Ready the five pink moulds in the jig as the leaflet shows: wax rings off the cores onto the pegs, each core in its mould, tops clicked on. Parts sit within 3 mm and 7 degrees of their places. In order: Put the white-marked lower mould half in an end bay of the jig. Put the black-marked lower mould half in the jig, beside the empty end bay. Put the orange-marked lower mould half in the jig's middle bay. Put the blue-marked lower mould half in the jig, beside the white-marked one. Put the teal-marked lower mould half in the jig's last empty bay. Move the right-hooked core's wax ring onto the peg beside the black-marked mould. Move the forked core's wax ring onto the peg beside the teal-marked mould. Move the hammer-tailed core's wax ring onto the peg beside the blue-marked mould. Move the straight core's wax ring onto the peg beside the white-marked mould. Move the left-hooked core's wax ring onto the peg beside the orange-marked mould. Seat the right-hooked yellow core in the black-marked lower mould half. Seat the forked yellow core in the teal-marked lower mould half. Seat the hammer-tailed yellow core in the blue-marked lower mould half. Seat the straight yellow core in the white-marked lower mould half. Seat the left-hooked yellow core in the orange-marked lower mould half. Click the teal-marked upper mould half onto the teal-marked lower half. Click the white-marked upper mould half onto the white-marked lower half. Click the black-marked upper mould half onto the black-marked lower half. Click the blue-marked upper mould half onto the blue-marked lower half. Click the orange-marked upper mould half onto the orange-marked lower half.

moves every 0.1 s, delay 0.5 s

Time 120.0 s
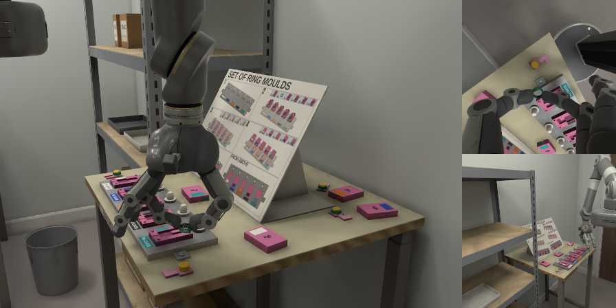C516 R478578414496600501403495523013t500478658i530601673m500515660r470601673e468414390

R495499531498531499500
R496501525499525497500
R497502519500520496500
R496503517500518496500
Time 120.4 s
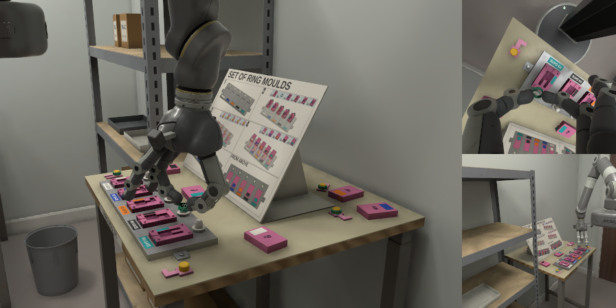C516 R477573426487599502424488564013t500479658i530600673m500515660r470600674e470412397

R497503517500517496500
R497506519501519497500
R498510520501521498500
R498513514501515499500
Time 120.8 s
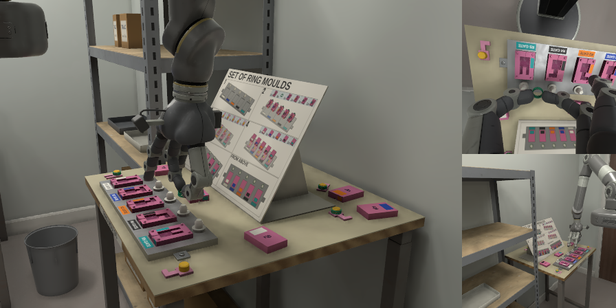C516 R475574438492600505456492589013t500479658i530601673m500515660r470600674e473408419

R499515507500507499500
R499512502
R500507501
R500503500
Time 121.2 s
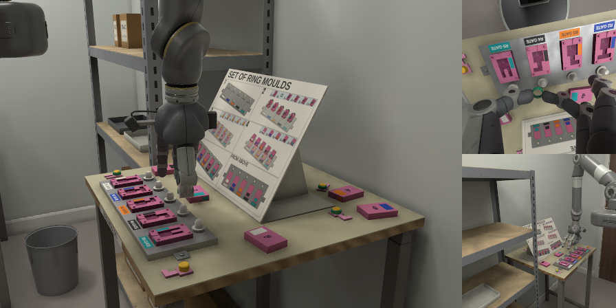C516 R474577446498600507485492598013t500479658i530601673m500515660r470600674e473409440

hold
hold
hold
R500504499
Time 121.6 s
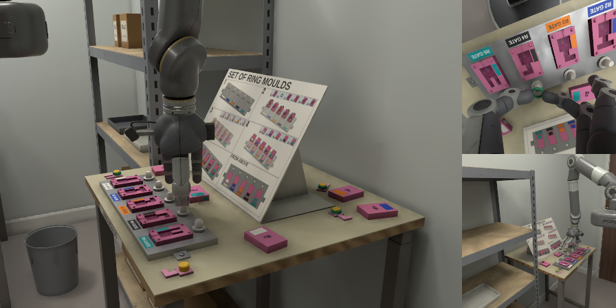C516 R474582448499600508491492599013t500479658i530601673m500515660r470600674e475414447

R500508499
R500510499
R500510500
R499507500
R500504500
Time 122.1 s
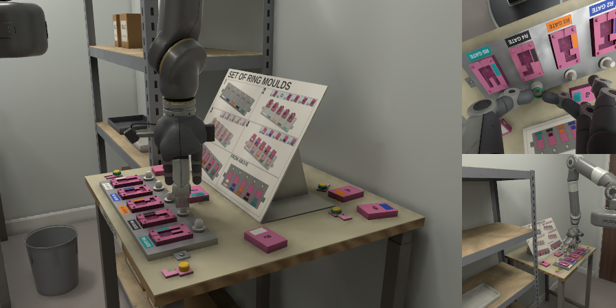C516 R474582448499600508491492599013t500479658i530601673m500515660r470600674e476415448

hold
hold
R500500500t500502499m500496498
R500499500t500501500m500498500
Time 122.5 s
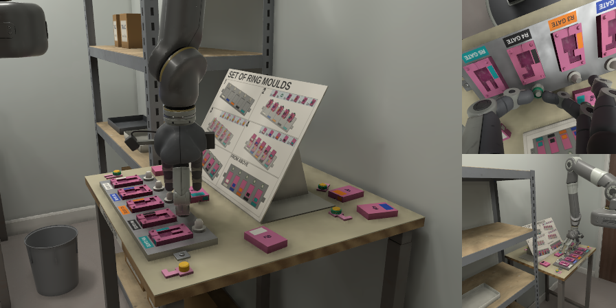C516 R474587448499600508491492599013t500479658i530601673m500515660r470600674e478419450

Rt500499500m500501500
R500499500t500498500m500502500
R500499500t500496500m500504500
R500498500t500493500i500510494m500509500r500510494
